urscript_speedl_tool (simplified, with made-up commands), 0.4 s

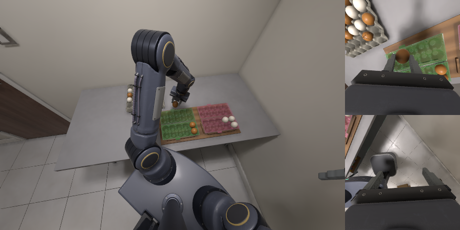R 528 411 -7, 0 100 0, 82 0 -57, 110. L 23 623 488, -21 97 9, 91 23 -35, 37. Base. Head 35 58. Camera 1567, 0 85 53, 100 0 0

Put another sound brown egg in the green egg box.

right: speedl(in_tool([0.000, 0.001, 0.000, 0.00, 0.00, 0.00]), a=5)
right: rq_move(0)
left: speedl(in_tool([-0.146, 0.182, -0.035, 0.00, 0.09, 0.39]), a=5)
left: rq_move(174)
set_base([0.000, 0.000, 0.000])
set_head([0.00, 0.00])
